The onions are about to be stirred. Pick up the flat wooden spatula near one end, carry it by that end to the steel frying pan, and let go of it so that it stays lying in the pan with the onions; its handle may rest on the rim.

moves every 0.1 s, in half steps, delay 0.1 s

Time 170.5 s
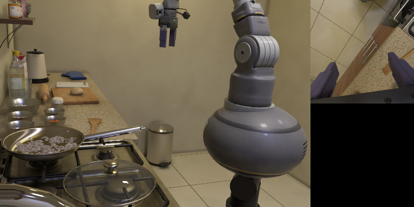C515 R518529616500600500456500410094e562442550

hold
R492508494500504500500
R478522484500510500500
R462538472500516500500
R447552464500522500500
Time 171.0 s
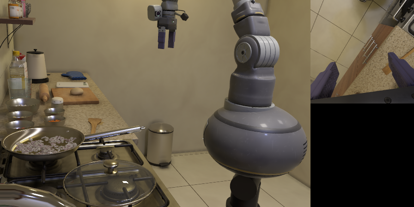C515 R516532615500600500453500412094e561443550

R436562455500528500500
R429570450500532500500
R427572447501532501500
R427574447501532501500
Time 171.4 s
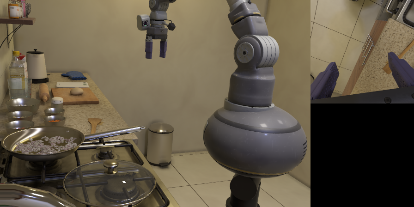C515 R503544606501600500438500422094e554445550

R425574449501532501500
R425574449500532500500
R425574449500532500500
R424574447501532501500
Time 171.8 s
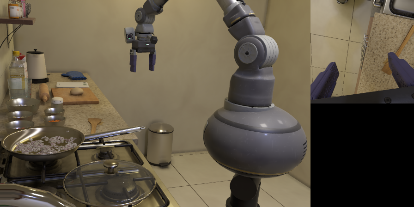C515 R490558597501600500422500437094e543451550

R427576447501532501500
R427576447501530501500
R428576449501530501500
R427576450501530501500
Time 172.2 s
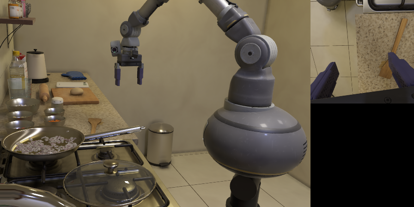C515 R476572587501600500411501454094e530460548

R427578450501528501500
R429580450501526501500
R431582452500524503500
R432582453500524503500
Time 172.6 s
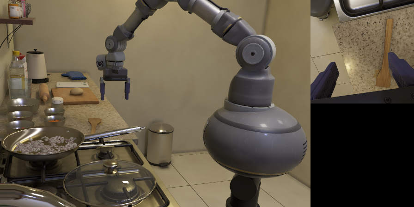C515 R462587578501600500404501472094e517471544

R438578456501520501500
R443572460501516501500
R452564467501510501500
R461556473500506503500
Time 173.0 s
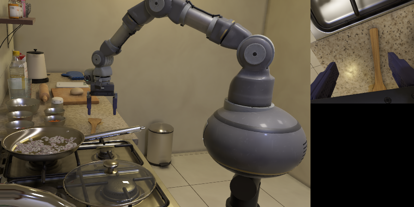C515 R451602569501600500401501484094e507485540

R470546481500504503500
R477536486
R486524491
hold
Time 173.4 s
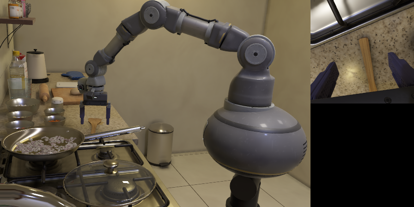C515 R445610566500600500401500487094e503495538

hold
R500498500500500500500
hold
hold
R500504500
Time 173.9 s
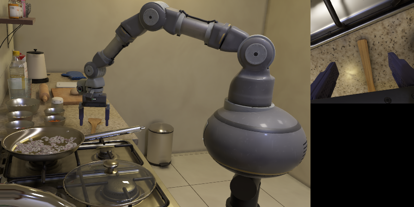C515 R444611566500600500401500487094e502497538

R500518500
R496536498
R493546498
R490546498
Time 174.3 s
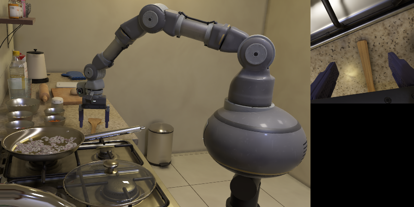C515 R444615566500600500401500487094e501502538

R493538498
R496530498
hold
R500506500
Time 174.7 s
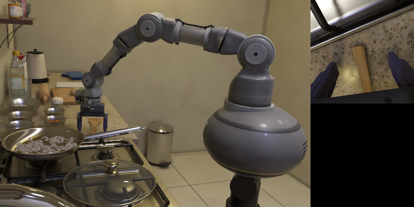C515 R443622565500600500401500487094e500507538

hold
hold
R500502500500500500460
R500506500500500500460
R500506500500500500460
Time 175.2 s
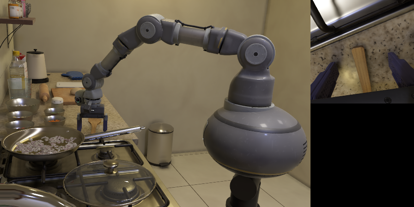C515 R443623565500600500401500487094e500508538

hold
R500500500500500500460
R500500500500500500460
R500500500500500500460
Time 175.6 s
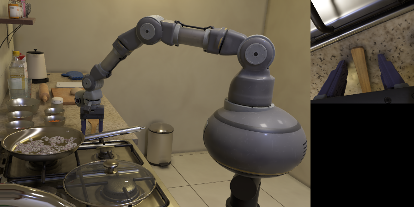C515 R443624565500600500401500487051e500509538

R503498500500500500470
hold
R501496499
R499480496
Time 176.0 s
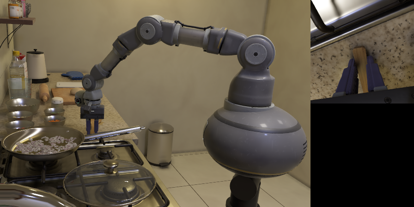C515 R443624565500600500401500487020e500509538

R498458491
R497430484
R497414476499498499500
R497402460
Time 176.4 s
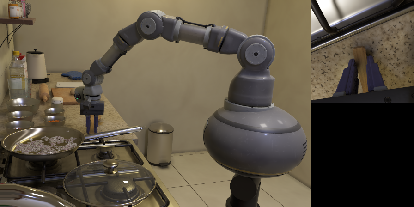C515 R442617564500600500401500487020e500503537

R494400444497496497500
R490408426496494498500
R489422409495492497500
R488442396495492497500
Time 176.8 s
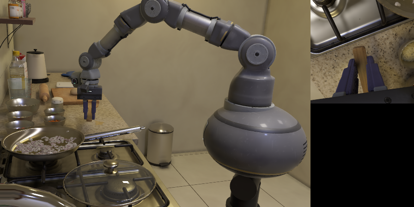C515 R441599555500600499401500484020e503488531

R486458387495490497500
R483470381493490498500
R485478380493490498500
R485482380493490498500
